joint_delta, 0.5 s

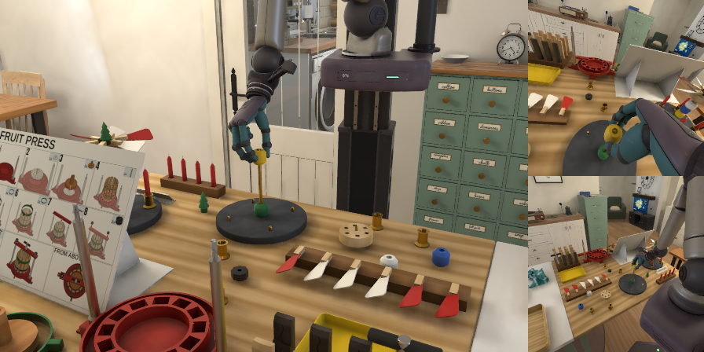R joints 49 45 9 125 -40 -30 37, 442 -179 176, 19 32 -93, 85 -52 -1, 26, tips 15 26 125, 24 66 126, 6 67 125, -10 43 56, -22 41 51. Torso joints 841. Base. Camera 1442 182 537, -88 -31 -36, -32 95 -3

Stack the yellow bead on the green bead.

R460658456439562408425485t501518496i498491498m500492497r500500500l501500500 B500500500
